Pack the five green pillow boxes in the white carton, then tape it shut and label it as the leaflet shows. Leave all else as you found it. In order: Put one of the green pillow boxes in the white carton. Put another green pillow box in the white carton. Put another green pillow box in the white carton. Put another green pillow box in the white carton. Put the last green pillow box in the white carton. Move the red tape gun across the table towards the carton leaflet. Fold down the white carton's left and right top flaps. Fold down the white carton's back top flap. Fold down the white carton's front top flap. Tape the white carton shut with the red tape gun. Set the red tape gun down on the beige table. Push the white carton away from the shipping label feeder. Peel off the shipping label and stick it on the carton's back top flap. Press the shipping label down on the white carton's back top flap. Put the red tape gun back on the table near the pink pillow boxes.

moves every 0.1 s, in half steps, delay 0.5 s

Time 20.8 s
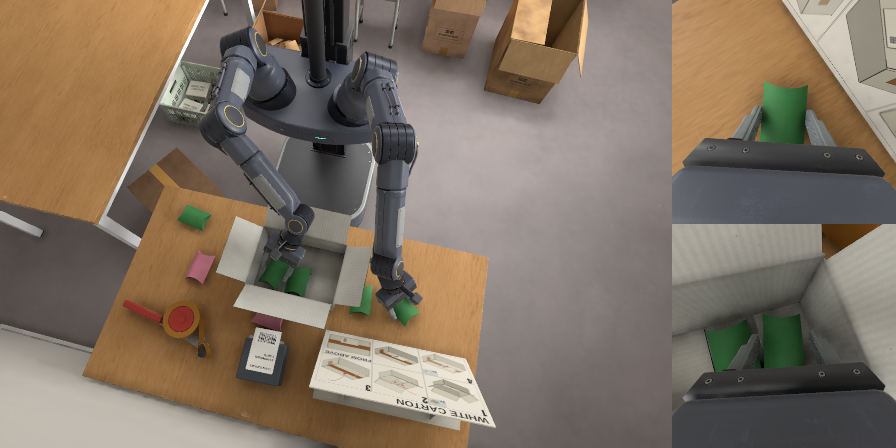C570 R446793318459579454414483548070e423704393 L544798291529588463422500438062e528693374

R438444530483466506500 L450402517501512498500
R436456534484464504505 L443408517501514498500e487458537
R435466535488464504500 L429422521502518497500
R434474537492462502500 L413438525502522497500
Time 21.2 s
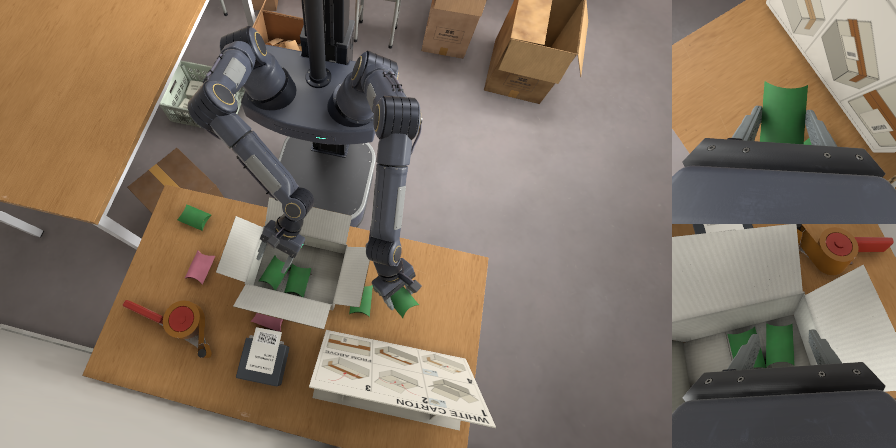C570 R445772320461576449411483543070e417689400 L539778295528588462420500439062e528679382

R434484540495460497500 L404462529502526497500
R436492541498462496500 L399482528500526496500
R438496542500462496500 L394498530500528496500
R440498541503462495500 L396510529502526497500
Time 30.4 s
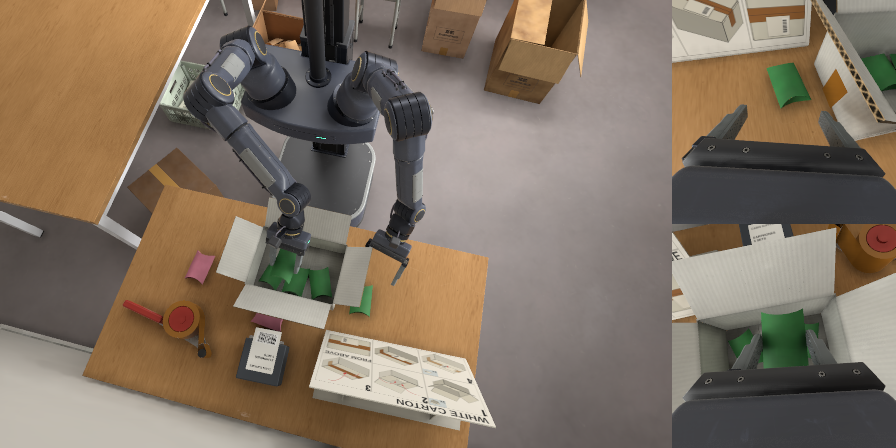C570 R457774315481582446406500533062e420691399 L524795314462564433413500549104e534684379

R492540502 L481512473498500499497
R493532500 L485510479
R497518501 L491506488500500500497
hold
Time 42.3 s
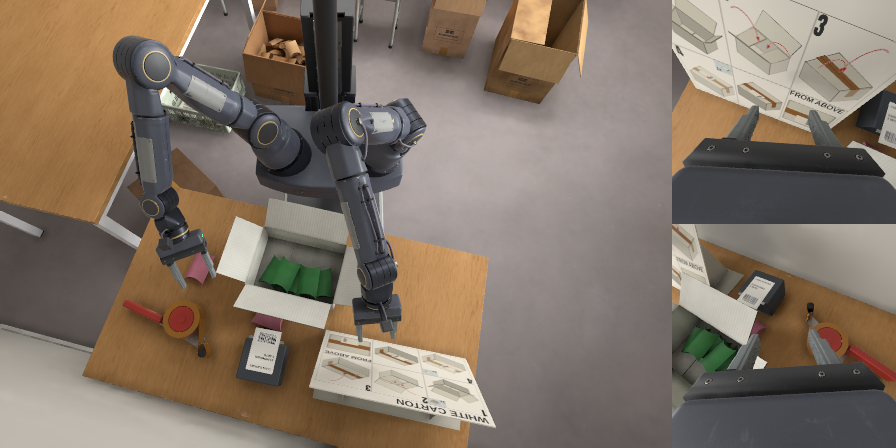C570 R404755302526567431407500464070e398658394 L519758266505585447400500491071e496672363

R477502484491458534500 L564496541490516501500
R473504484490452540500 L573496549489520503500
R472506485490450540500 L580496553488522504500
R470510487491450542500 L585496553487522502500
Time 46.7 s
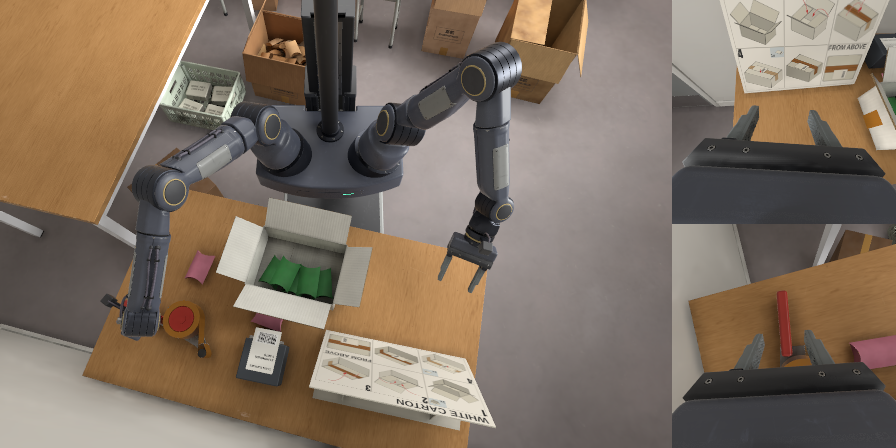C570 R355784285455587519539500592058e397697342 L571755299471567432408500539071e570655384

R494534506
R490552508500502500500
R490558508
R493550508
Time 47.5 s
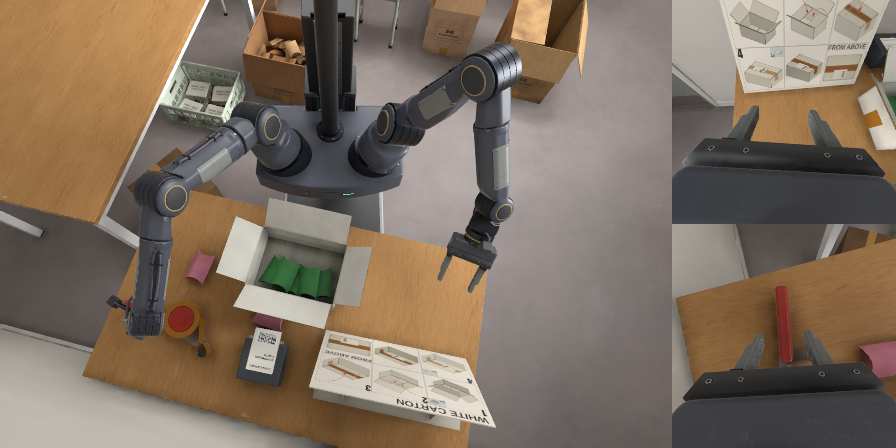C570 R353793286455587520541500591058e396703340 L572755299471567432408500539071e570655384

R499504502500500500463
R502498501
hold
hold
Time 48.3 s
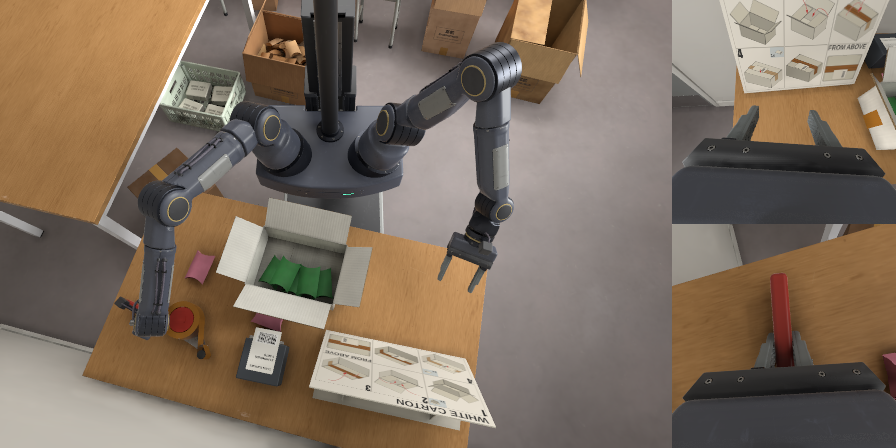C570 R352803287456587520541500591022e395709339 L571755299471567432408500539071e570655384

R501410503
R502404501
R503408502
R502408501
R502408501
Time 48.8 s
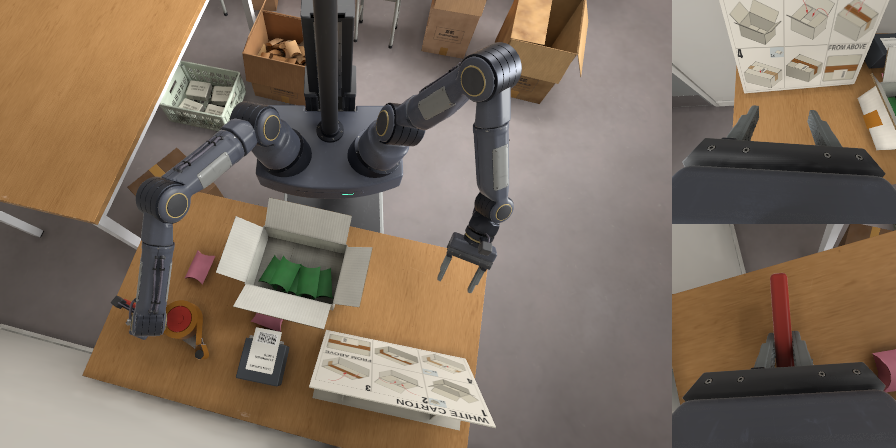C570 R352794287455587520541500591022e396702341 L571755299471567432408500539071e570655384

R502406501
R503412502
R502424501
R502442501
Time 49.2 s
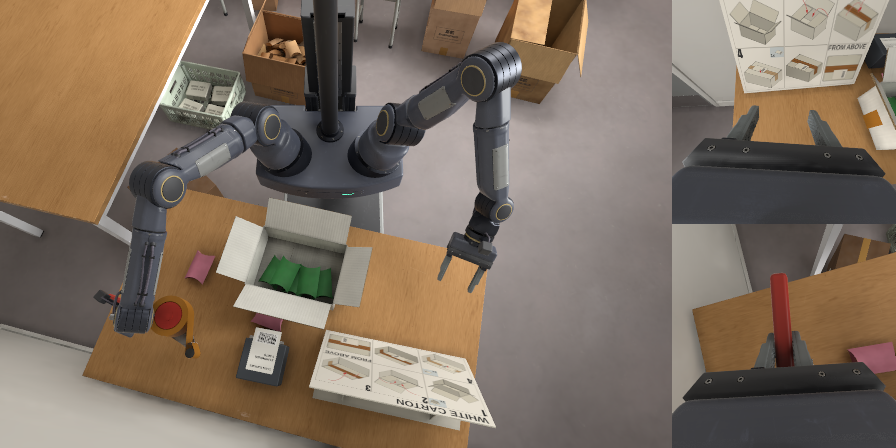C570 R352775287455587520541500591022e397692345 L571755299471567432408500539071e570655384

R501468503
hold
hold
hold
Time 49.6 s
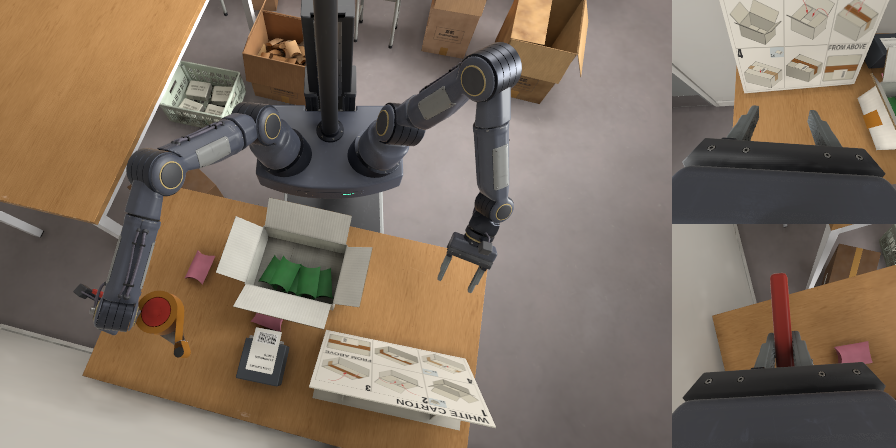C570 R352757287455587520541500591022e399685349 L571755299471567432408500539071e570655384

hold
hold
R502496504
hold
hold
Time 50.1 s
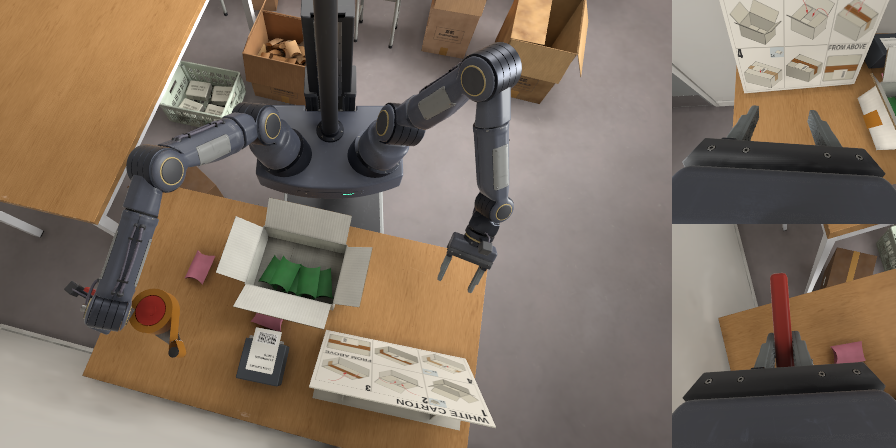C570 R352753287455587520541500591022e399684349 L571755299471567432408500539071e570655384

hold
R501498503500500496500 B499503502
B496512507
B493525515
B489538523
R511490502 B485548529
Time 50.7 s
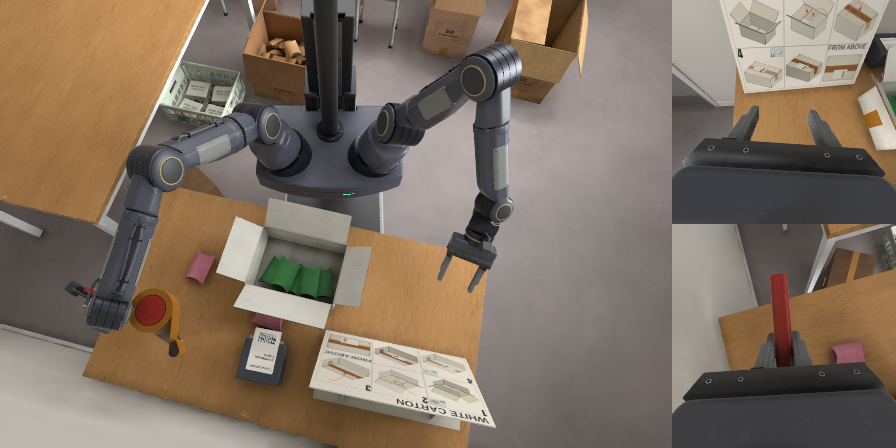C570 R352753287455587520541500591022e399684349 L571755299471567432408500539071e570655384

R508492502498500499500 B483555533
B481559536
B481559536
R501498503 B482556535
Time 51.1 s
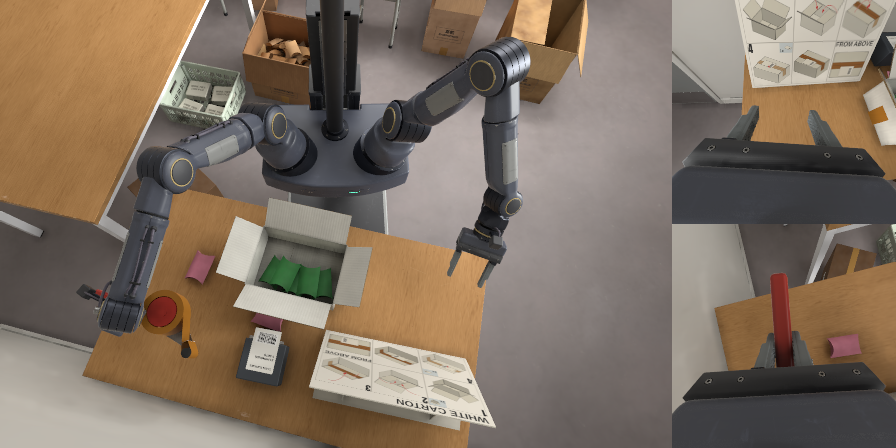C570 R367753284455588519537499593022e412684348 L586755305474567431406500535071e581655390

B484552532
B487544527
B490533520
L497498501 B494519512
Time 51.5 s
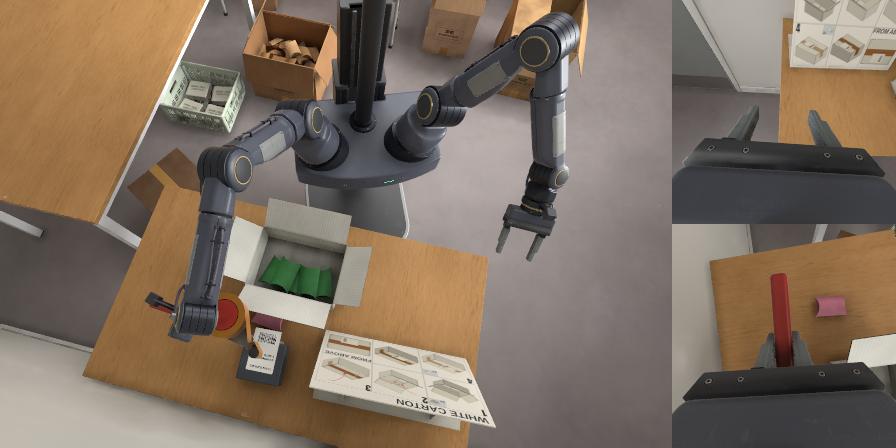C570 R407753280453587514528500596022e444684349 L622755324481567428403500525071e608655408

hold
hold
hold
hold
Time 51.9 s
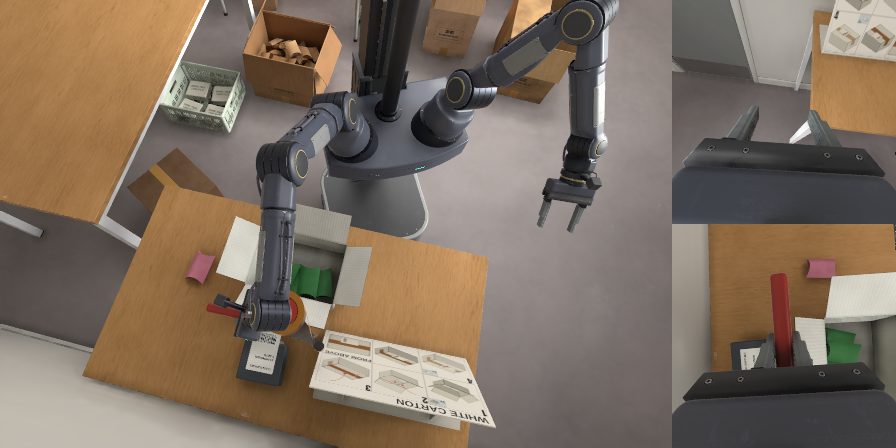C570 R438752280452587510520500598022e470684351 L650756341487567427402499517071e628655423

hold
hold
hold
R523480509497510493500
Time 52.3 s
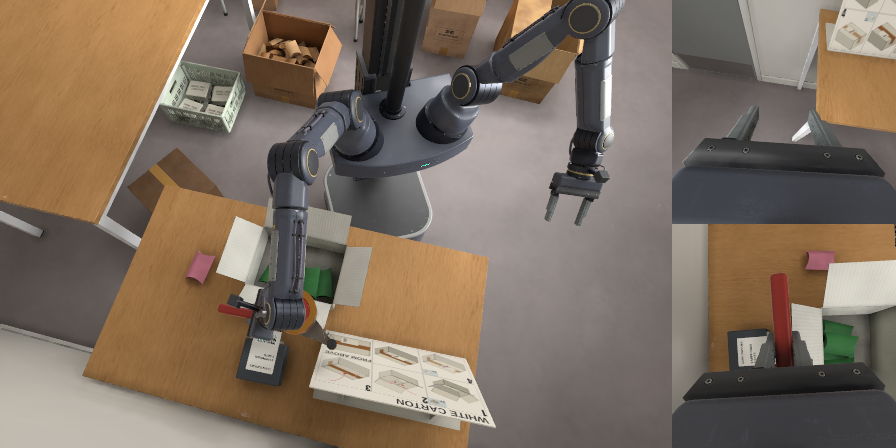C570 R440753280452587510519500598022e472685351 L651755342487567427401500517071e630655425

R548462517496524488500
R573446523493534484500
R588438525494542483500
R599434529492548481500
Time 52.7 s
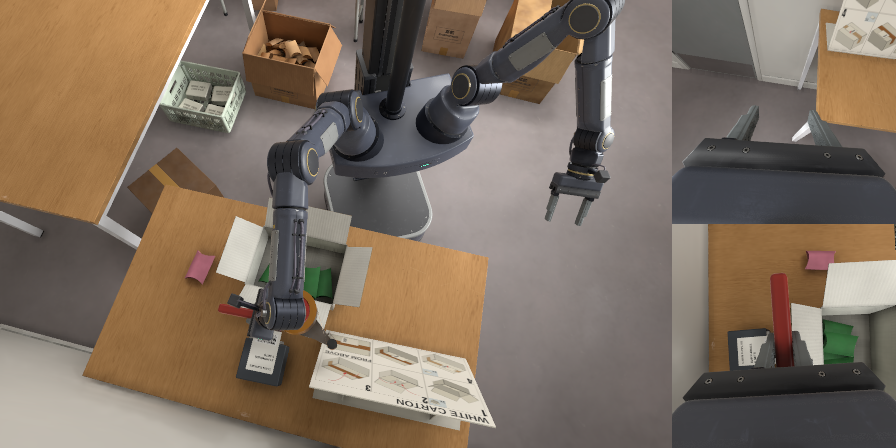C570 R440753280452587509519500598022e472684351 L651755342487567427401500517071e630655425

R603442531494550483500
R606450533494554487500
R609462532494556490500
R613476533498556492500
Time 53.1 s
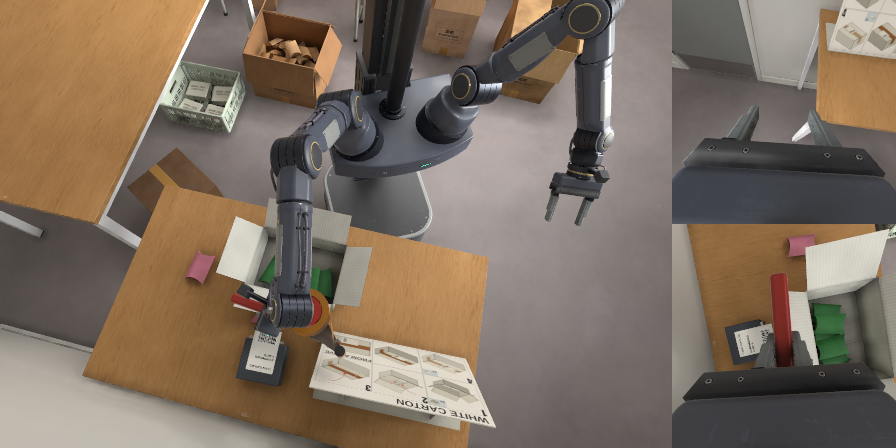C570 R454743284463592515541502591022e475680353 L651755342488567427401500517071e630655425

R615488534499556495500
R616494532498558496500
R613496533498558496500
R615496534499560497500
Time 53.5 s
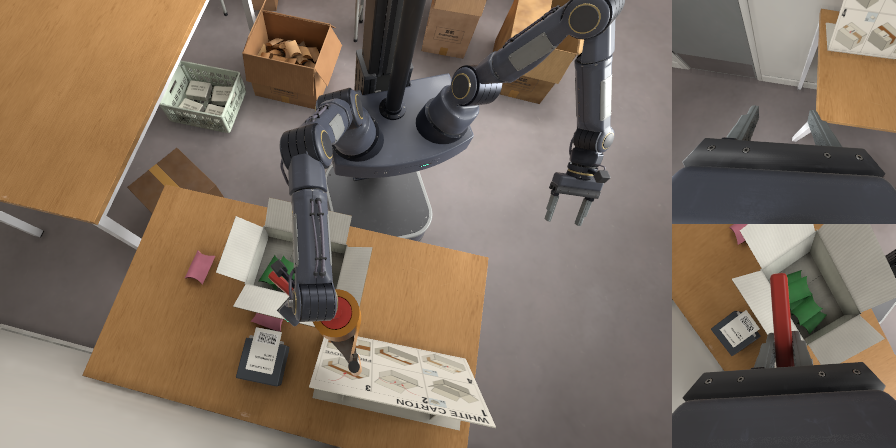C570 R476733290478595522573501568022e481675355 L651755342487567427401500517071e630655425

R614496531498558499500
R613496530498556499500
R614498531498558499500
R613510530499558497500
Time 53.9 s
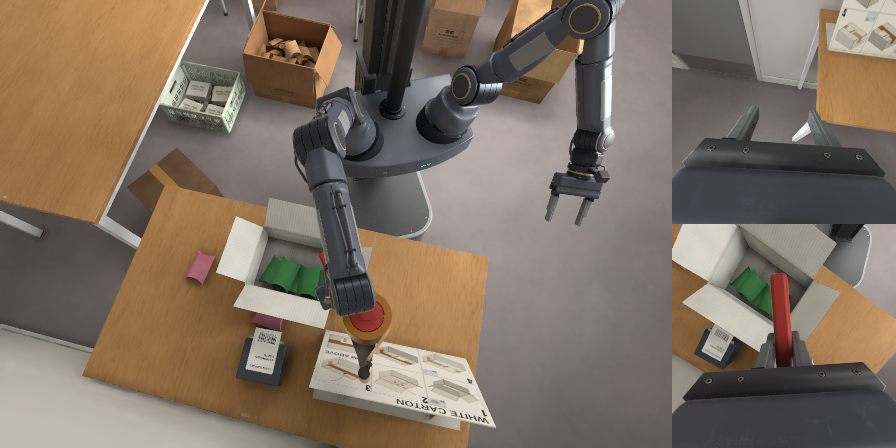C570 R500732297491595528595500532022e488672357 L651755342487567427401500517071e630655425

R609524528499556497500
R598546526502552497500
R584564523503544495500
R575580519506538494500e517518482
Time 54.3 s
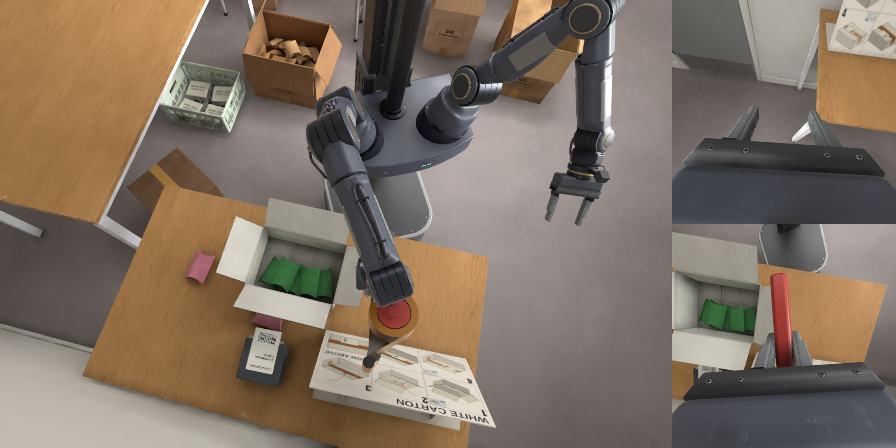C570 R525732303503595530599500490022e495670359 L651755342487567427401500517071e630655425

R563588515506534494500e516524477
R556596515506530494500e517528475
R552594515504528493500e520530475
R552598515505528491500e522538471
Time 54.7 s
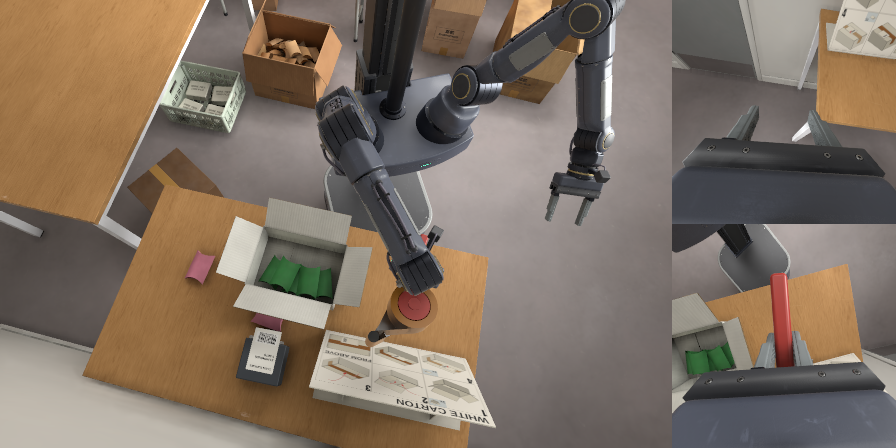C570 R547742309517594530588499453022e500669359 L651755342487567427401500517071e630655425

R551596512504528493500e523542469
R547596512506526494500e524546468
R542594511505522496500e526550469
R526590506502514497500e522552471
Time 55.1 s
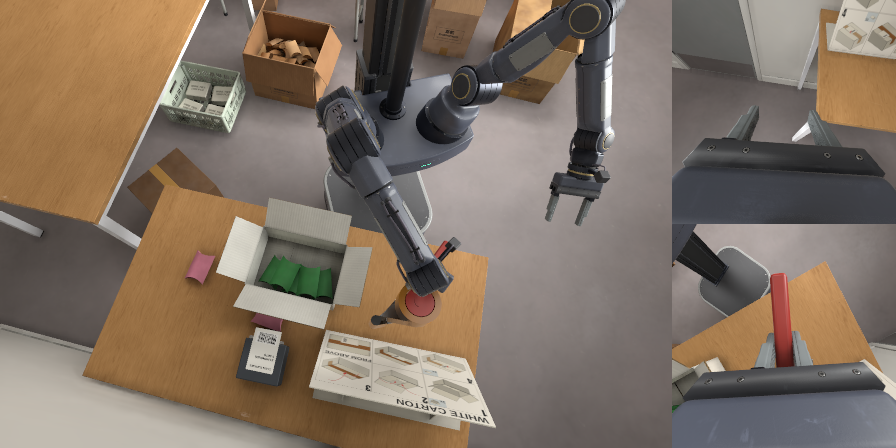C570 R560762312528591531575499434022e504676353 L651755342487567427401500517071e630655425

R511584504498508499500e517550475
R502568501e511540481
R499552502498500503536e511534486
R498538499498500503500e509526489
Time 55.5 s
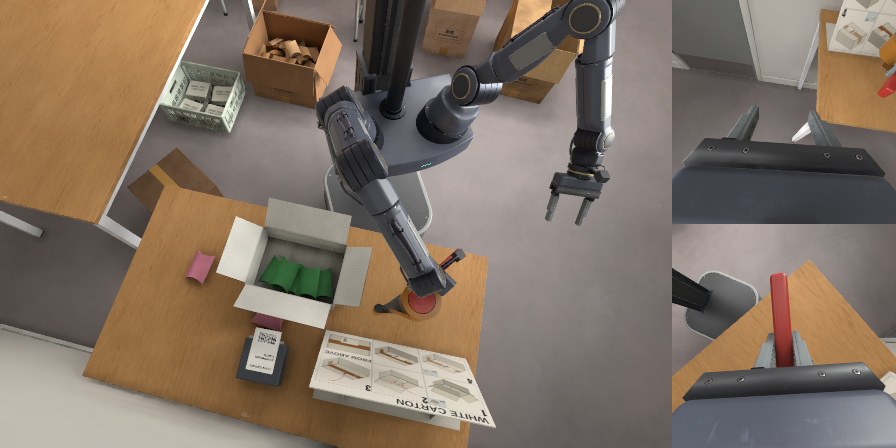C570 R571783315539587530562500421022e509686347 L651755342487567427401500517071e630654425

R497530501
R497516501496500502500
hold
hold
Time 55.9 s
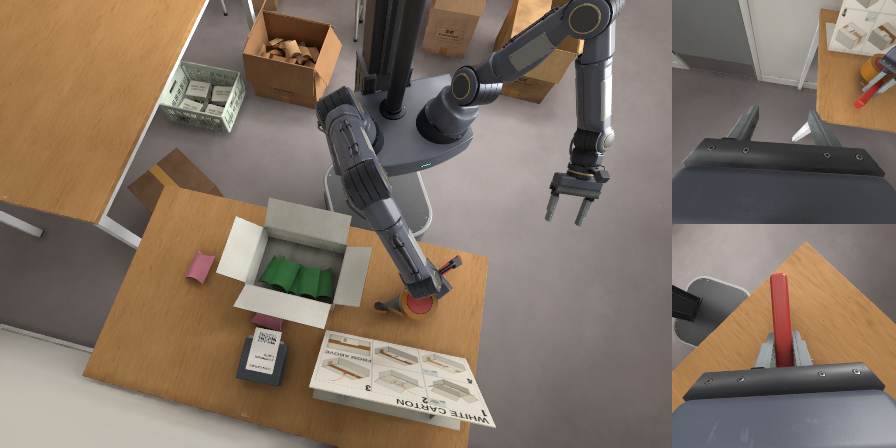C570 R573799315540587530559500419022e511696342 L651755342487567427401500517071e630655425

R496498502
hold
hold
hold
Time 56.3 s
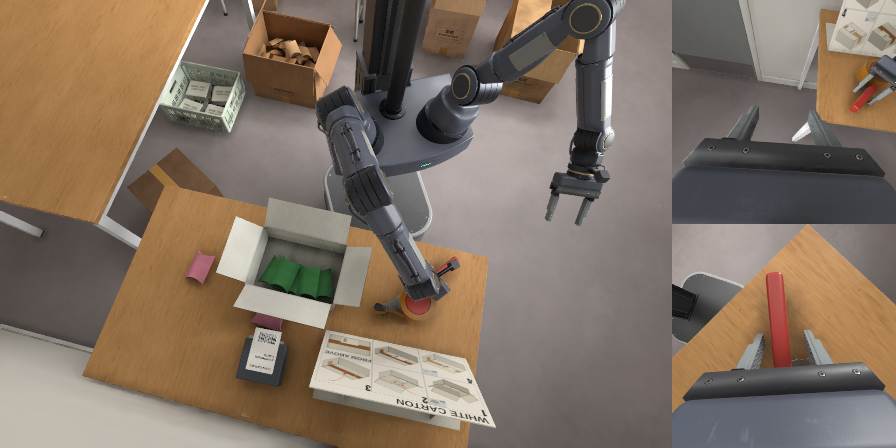C570 R573804315539587529559500419058e512698341 L651755342487567427401500517071e630654425

hold
hold
R497498501
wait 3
R499472502
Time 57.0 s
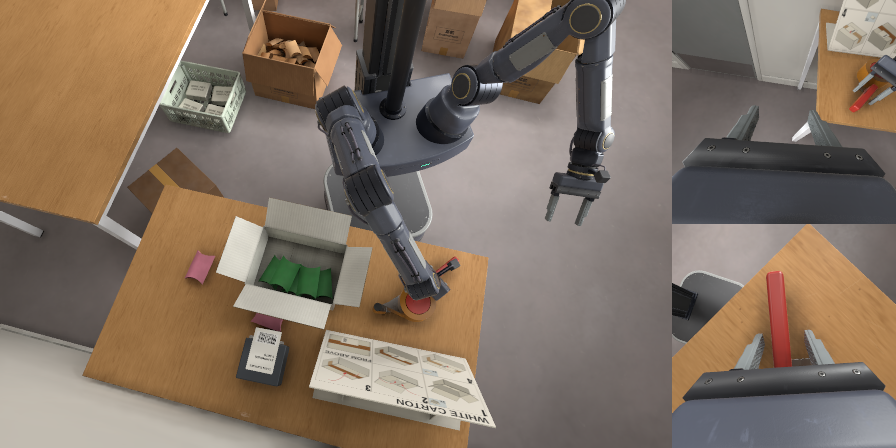C570 R573804315539588528559500419058e512698341 L651755342487567427401500517071e630654425

R499444502
R499418502
R499406502
R500396500
R497394501
R496398502
R499400502
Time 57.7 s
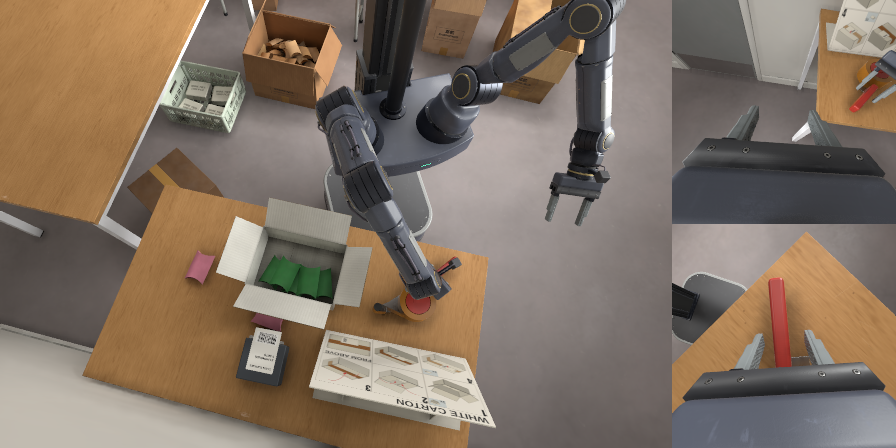C570 R573796315539588528559500419058e511691344 L651755342487567427401500517071e630654425

R499418502
R499440502
R499466502
R499490502
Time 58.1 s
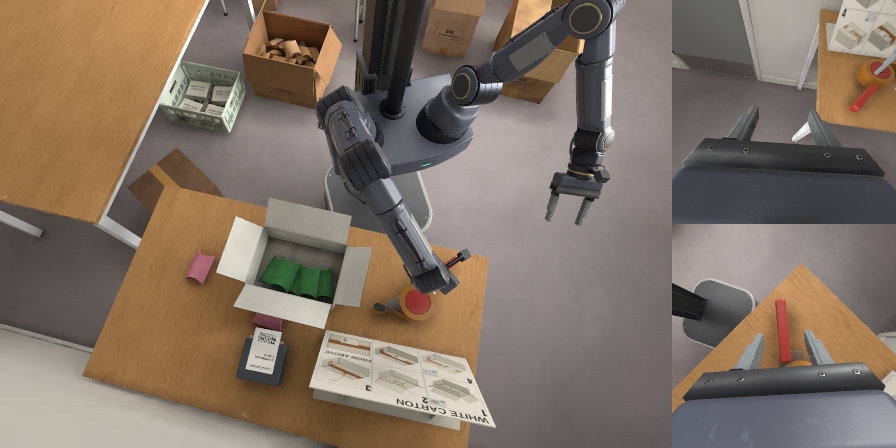C570 R573774315539588528559500419058e508679351 L651755342487567427401500517071e630654425

hold
hold
hold
hold
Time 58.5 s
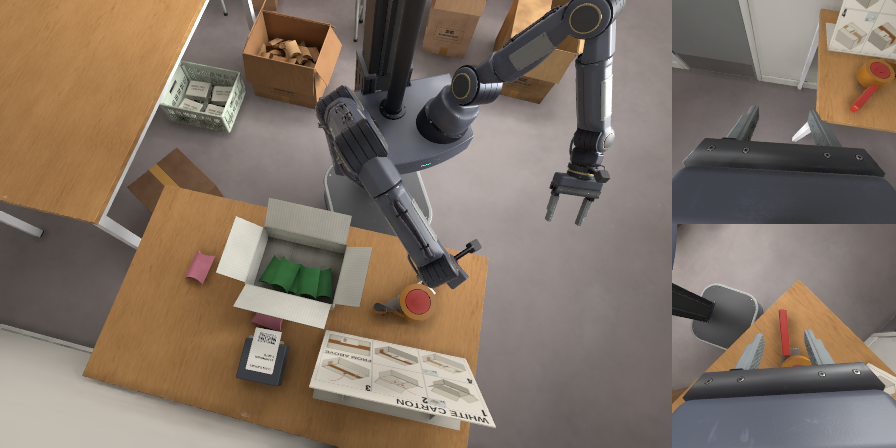C570 R573758315539588528559500419058e507674356 L651755342487567427401500517071e630654425

B500499495
B499498486
B499496475
B498494466
B497493457
B497492449
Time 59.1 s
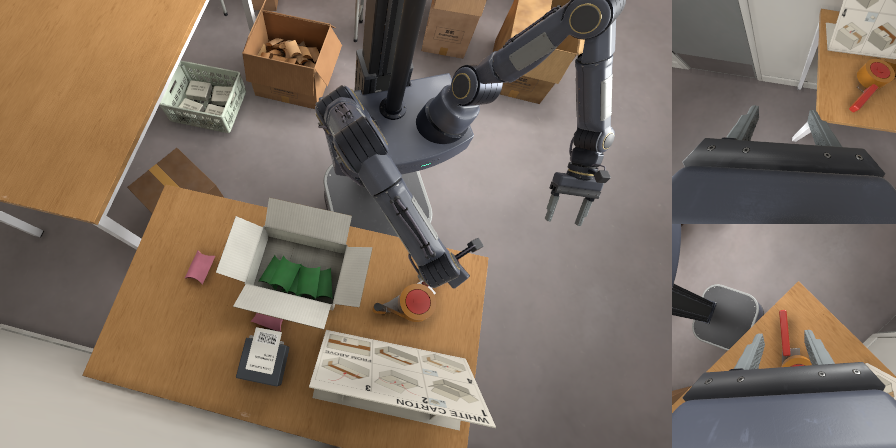C570 R573758315539588528559500419058e507674356 L651755342487567427401500517071e630654424

B497490441
B496489434
B495488428
B495488424
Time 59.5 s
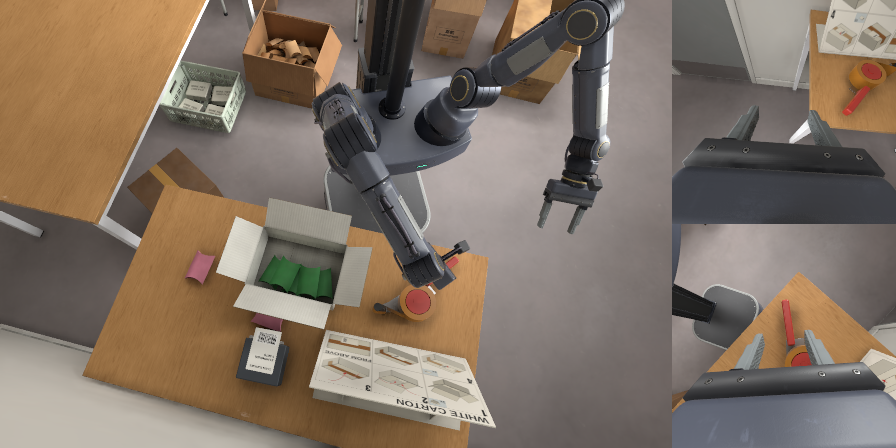C570 R560758313541588525552500415058e496674360 L641755334481567428403500525071e625654416

B495488422
B495487418
B495487417
B495487420
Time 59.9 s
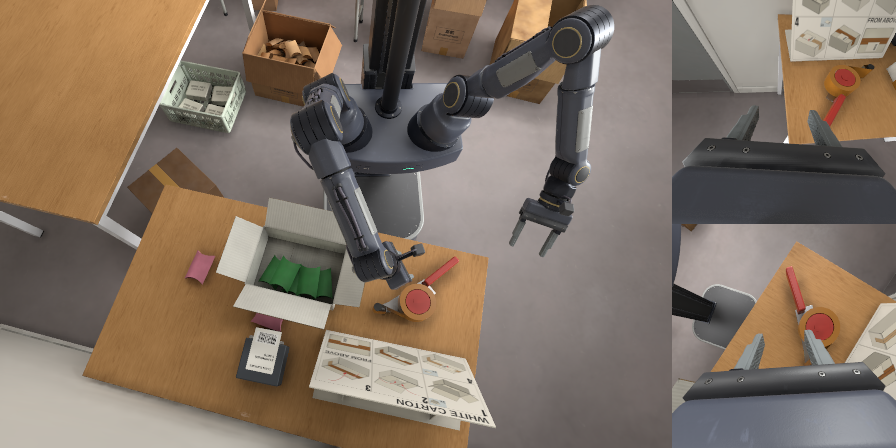C570 R532758313545588517536500407058e476674371 L614755318469567433409500542071e614654402

B495488422
B495488424
B496488429
B496489435
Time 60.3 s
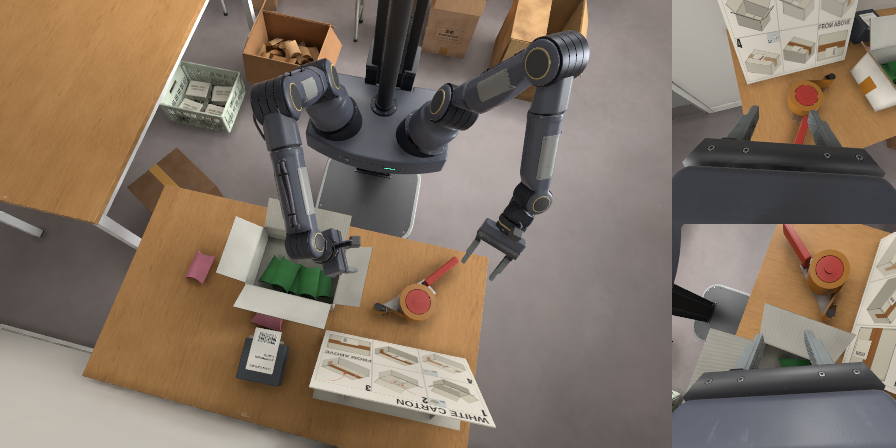C570 R495758321548588506513500401058e455674391 L577755306453567442422500562071e596654387

B496491442
B497492450
B498493459
B498495468
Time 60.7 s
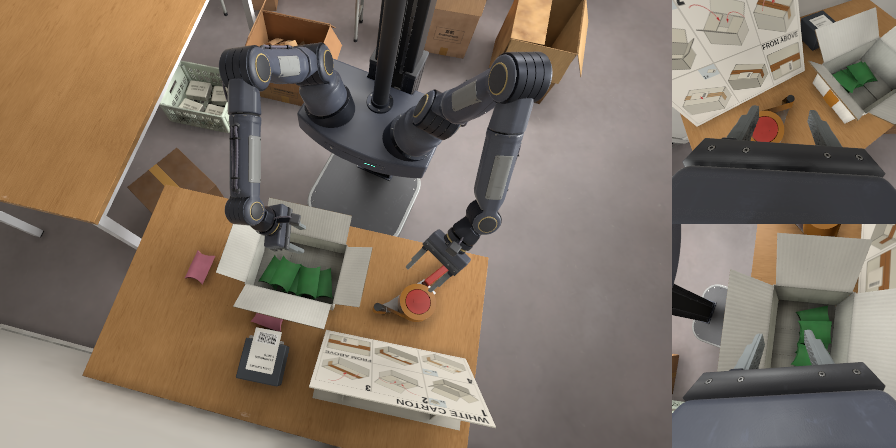C570 R463758336548588495490500401058e440674413 L540755303442567454438500578071e577654378

B499497477
B499498488
hold
hold
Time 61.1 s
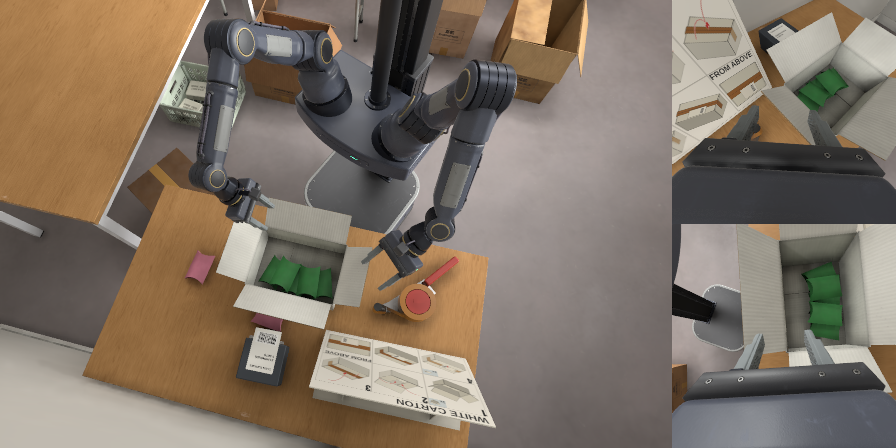C570 R443758351547588487473500404058e433674429 L513755307435567464452500588071e563654374

hold
hold
hold
R478498489497508493500 L499500497499492506500
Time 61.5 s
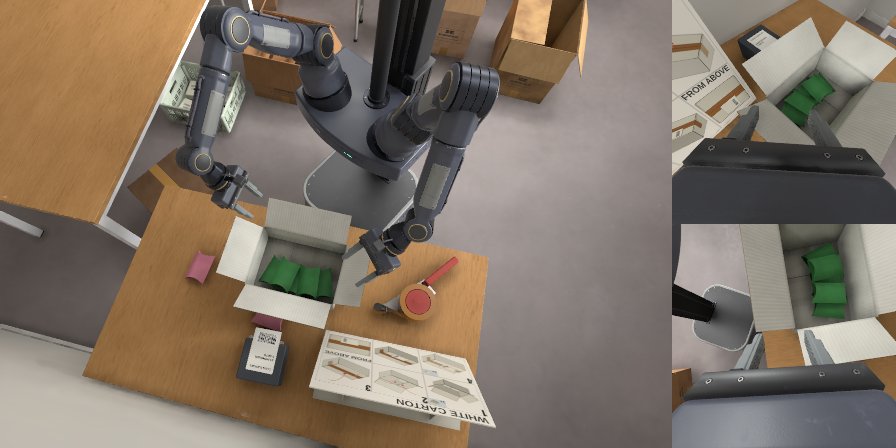C570 R436758357546588484468500405058e431674434 L503755308433567468457500590071e559654374

R453496474493516489460 L496504491499480513539
R429496462490522482460 L495512485501470514500
R418496453487526478460 L496516484503464511500
R413504450487530476500 L500516484509462501500
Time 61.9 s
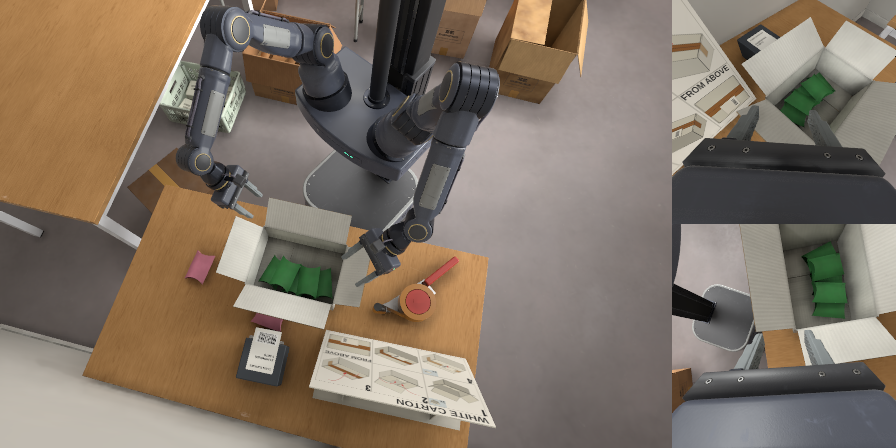C570 R436758357546588485468500405058e431674434 L504755309433567468457500590071e559654374

R413516450486530477500 L503518488515464490500
R426542456486526480460 L503518488517466487500
R450564463490520485469 L502518489517468487500
R488566465493512491500 L503516490520468486500
